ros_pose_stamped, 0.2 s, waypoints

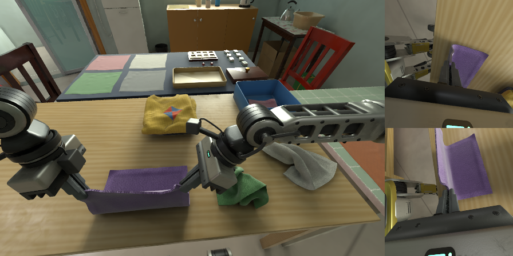R 276 -8 885, -12 64 -76, 99 -2 -17, 3. L 282 223 888, -17 -10 -98, 98 -2 -17, 3. Base. Head -6 46. Camera 120 -8 1234, 69 -7 -72, -10 -99 0
right_pose: {position: {x: 0.2758, y: -0.0083, z: 0.8847}, orientation: {x: -0.688, y: -0.637, z: -0.185, w: 0.293}}
right_gripper: {position: 0.0035}
left_pose: {position: {x: 0.2817, y: 0.2232, z: 0.8875}, orientation: {x: -0.706, y: -0.701, z: 0.098, w: 0.025}}
left_gripper: {position: 0.0028}
base: {forward: 0.0000, left: 0.0000, turn_left: 0.000}
head: {pan: -0.101, tilt: 0.798}

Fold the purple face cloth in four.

right_pose: {position: {x: 0.2798, y: -0.0085, z: 0.8739}, orientation: {x: -0.697, y: -0.629, z: -0.157, w: 0.306}}
right_gripper: {position: 0.0000}
left_pose: {position: {x: 0.2859, y: 0.2229, z: 0.8763}, orientation: {x: -0.703, y: -0.700, z: 0.119, w: 0.047}}
left_gripper: {position: 0.0000}
base: {forward: -0.0001, left: 0.0000, turn_left: 0.000}
